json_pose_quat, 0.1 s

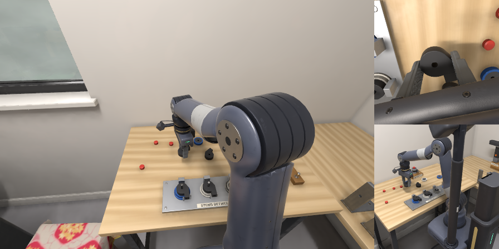R 474 123 87, 0 0 -100, 97 23 0, 46. Base. Camera 27 146 584, 78 -7 -62, -9 -100 0
{"arm": {"position": [0.474, 0.123, 0.087], "rotation": [0.000, 0.621, 0.784, 0.003], "gripper": 0.046}, "base": [0.000, 0.000, 0.000]}

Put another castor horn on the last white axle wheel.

{"arm": {"position": [0.452, 0.095, 0.095], "rotation": [-0.001, 0.727, 0.687, -0.004], "gripper": 0.036}}
